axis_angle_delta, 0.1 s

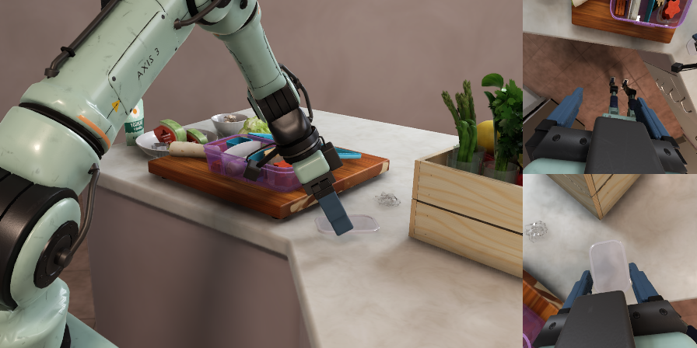R 533 -119 46, 34 -32 -88, -68 -74 0, 67. L 382 196 290, 0 0 -100, 0 -100 0, 94. Camera -221 -660 443, 69 65 -33, 69 -73 0

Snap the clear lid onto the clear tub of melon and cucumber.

right position: 0.6 1.6 3.6; rotation: 0.01 0.00 1.00 4.6; gripper: 6.4
left position: 0.0 0.0 0.0
